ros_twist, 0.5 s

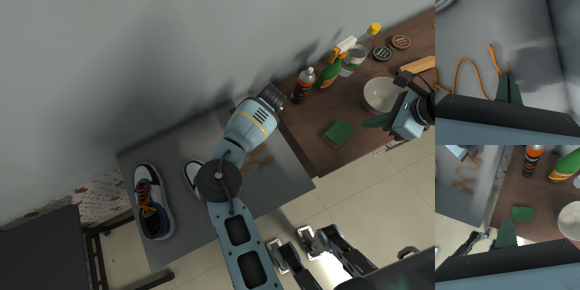R 399 -169 200, 32 23 -92, 57 -82 0, 0. L 605 118 18, 15 40 -90, 94 -35 0, 3. Base. Camera 301 241 744, 35 -2 -94, -36 -93 -11

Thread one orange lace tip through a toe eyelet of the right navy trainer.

right_twist: {linear: {x: 0.000, y: 0.000, z: 0.000}, angular: {x: 0.00, y: 0.00, z: 0.00}}
right_gripper: {position: 0.000}
left_twist: {linear: {x: -0.012, y: -0.031, z: 0.075}, angular: {x: -0.15, y: 0.05, z: -0.03}}
left_gripper: {position: 0.006}
cmd_vel: {linear: {x: 0.000, y: 0.000}, angular: {z: 0.000}}
